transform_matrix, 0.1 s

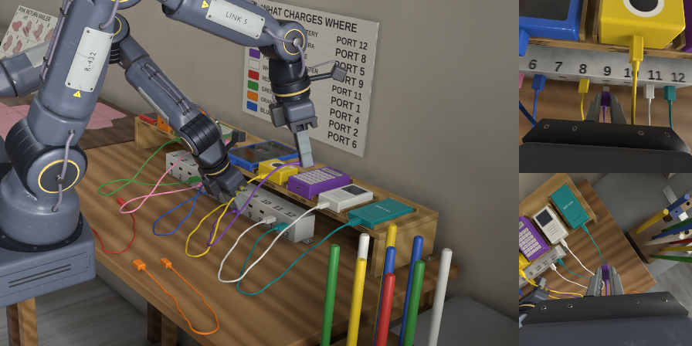R 464 -412 273, 23 -13 -97, -51 -86 0, 13. L 560 -112 45, 51 0 -86, -1 -100 0, 16. Base. Camera -403 -1260 696, 62 70 -35, 76 -65 5
right matrix: 0.830 -0.510 0.227 0.464 -0.493 -0.860 -0.131 -0.412 0.262 -0.003 -0.965 0.273; gripper: 0.013
left matrix: 0.862 -0.008 0.507 0.560 -0.007 -1.000 -0.003 -0.112 0.507 0.000 -0.862 0.045; gripper: 0.016
base: 0.000 0.000 0.000

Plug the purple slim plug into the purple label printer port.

right gripper: 0.000
left matrix: 0.862 -0.007 0.507 0.563 -0.007 -1.000 -0.003 -0.111 0.507 -0.001 -0.862 0.045; gripper: 0.000
